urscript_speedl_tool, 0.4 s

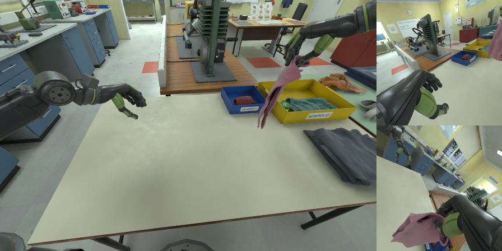R 318 173 454, -16 96 22, -78 -25 58, 3, tips 14 40 123, 21 57 125, 4 58 125, -13 52 122, -28 54 109. L -175 319 411, 50 87 4, -28 20 -94, 42, tips 15 -18 125, 21 -75 126, 4 -75 125, -13 -76 122, -28 -78 109. Base. Head 10 44. Camera 528, 0 70 72, 100 0 0

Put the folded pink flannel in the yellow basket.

speedl(in_tool([0.001, 0.002, 0.000, 0.00, 0.00, 0.00]), a=5) # right
rq_move(255) # right
set_thumb([0.000, 0.000, 0.000]) # right
set_index([0.000, 0.000, 0.000]) # right
set_middle([0.000, 0.000, 0.000]) # right
set_ring([0.000, 0.000, 0.000]) # right
set_little([0.000, 0.000, 0.000]) # right
speedl(in_tool([-0.003, 0.000, -0.001, 0.00, 0.00, 0.00]), a=5) # left
rq_move(144) # left
set_thumb([0.000, 0.000, 0.000]) # left
set_index([0.000, 0.000, 0.000]) # left
set_middle([0.000, 0.000, 0.000]) # left
set_ring([0.000, 0.000, 0.000]) # left
set_little([0.000, 0.000, 0.000]) # left
set_base([-0.005, -0.058, 0.057])
set_head([0.00, 0.00])
